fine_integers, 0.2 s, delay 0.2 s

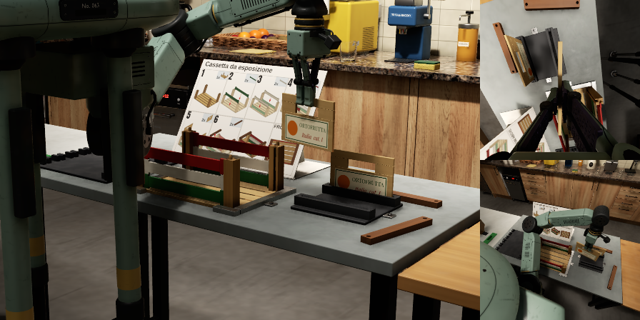R 577 -218 244, 1 0 -100, -98 22 -1, 5. Base. Camera -872 -1167 522, 77 60 -24, 62 -79 1
57728,-21841,24446,-19571,24525,-145,496,0,0,0

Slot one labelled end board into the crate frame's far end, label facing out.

56978,-12542,24672,-15535,27233,-24,1,-5,4,0
